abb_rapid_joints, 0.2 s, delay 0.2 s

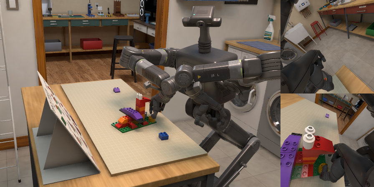R joints 108 -4 -100 95 -72 114 39, 368 9 31, 22 -6 -97, -43 -90 -4, 21, tips 20 22 104, 16 73 108, 7 44 74, -10 40 66, -21 39 59. L joints 145 51 -133 113 117 -115 -155, 359 359 125, 10 18 -98, 88 -47 0, 32, tips 15 -14 108, 16 -79 109, 7 -43 74, -10 -40 66, -22 -39 60. Torso joints 181. Base. Camera 1183 1042 642, -55 -76 -35, -82 57 4
T_ROB_R: MoveAbsJ [108.0,-4.4,-99.7,94.8,-71.9,114.0,39.0], vmax, fine, tool0;
T_ROB_R: g_MoveTo 21.1;
T_ROB_R: Set_thumb [20.0,22.4,104.3];
T_ROB_R: Set_index [16.5,73.2,107.7];
T_ROB_R: Set_middle [6.6,43.9,73.7];
T_ROB_R: Set_ring [-10.0,39.8,66.1];
T_ROB_R: Set_little [-21.1,39.4,59.1];
T_ROB_L: MoveAbsJ [145.3,51.5,-132.9,113.4,117.0,-114.7,-154.9], vmax, fine, tool0;
T_ROB_L: g_MoveTo 31.8;
T_ROB_L: Set_thumb [15.4,-14.4,108.2];
T_ROB_L: Set_index [15.6,-79.1,108.5];
T_ROB_L: Set_middle [6.5,-43.3,74.5];
T_ROB_L: Set_ring [-9.7,-40.5,66.1];
T_ROB_L: Set_little [-21.6,-39.5,59.8];
Set_torso [180.9];
Set_base [0.0,0.0,0.0];

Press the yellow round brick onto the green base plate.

T_ROB_R: MoveAbsJ [108.4,-5.1,-99.8,92.9,-70.2,115.8,37.9], vmax, fine, tool0;
T_ROB_R: g_MoveTo 24.9;
T_ROB_R: Set_thumb [11.3,18.1,109.6];
T_ROB_R: Set_index [16.8,73.2,107.7];
T_ROB_R: Set_middle [6.6,43.8,73.5];
T_ROB_R: Set_ring [-10.0,40.0,65.8];
T_ROB_R: Set_little [-20.8,39.4,59.1];
T_ROB_L: MoveAbsJ [145.7,51.6,-132.8,113.5,117.1,-115.0,-154.9], vmax, fine, tool0;
T_ROB_L: g_MoveTo 32.3;
T_ROB_L: Set_thumb [15.3,-14.2,108.2];
T_ROB_L: Set_index [15.9,-78.7,108.0];
T_ROB_L: Set_middle [6.5,-43.3,74.6];
T_ROB_L: Set_little [-21.4,-39.5,59.5];
Set_torso [179.9];
Set_base [0.1,0.0,0.0];
